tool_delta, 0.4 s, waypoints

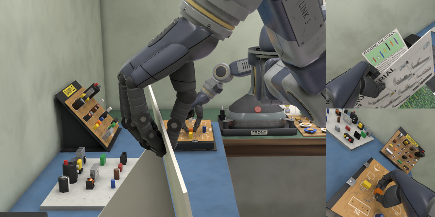R 87 472 1707, -4 100 1, -100 -4 2, 11, tips 15 34 124, 23 60 125, 7 59 125, -10 43 56, -22 42 51. L -5 154 521, 6 99 8, 100 -5 -7, 0, tips 15 -39 123, 20 -52 125, 4 -50 124, -13 -48 122, -28 -50 109. Base. Camera 531, -1 22 97, 100 3 0

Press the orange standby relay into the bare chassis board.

R500500506500500500489t501521493i499490496m499489495r500500500l501500501 L500500500t502466481i498525485m501507496r501505498l500500500 B500500500
